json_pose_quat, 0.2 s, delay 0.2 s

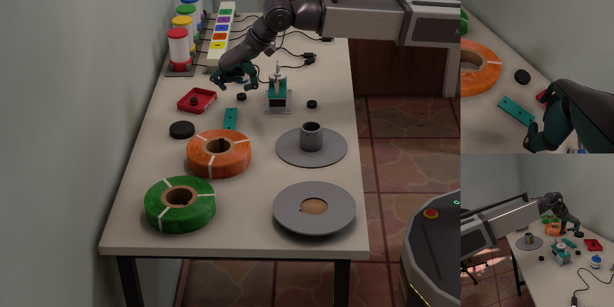R 801 76 78, 0 0 -100, 100 -9 0, 22, tips 16 19 106, 16 77 105, 7 36 87, -9 31 78, -18 32 70. Base. Camera 756 1606 954, 4 -82 -57, -100 0 -6
{"arm": {"position": [0.801, 0.076, 0.078], "rotation": [0.001, -0.738, -0.675, 0.001], "gripper": 0.022, "thumb": [0.016, 0.019, 0.106], "index": [0.016, 0.077, 0.105], "middle": [0.007, 0.036, 0.087], "ring": [-0.009, 0.031, 0.078], "little": [-0.018, 0.032, 0.070]}, "base": [0.000, 0.000, 0.000]}

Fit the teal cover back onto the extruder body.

{"arm": {"position": [0.819, 0.088, 0.031], "rotation": [0.000, -0.738, -0.675, -0.002], "index": [0.016, 0.076, 0.105]}}
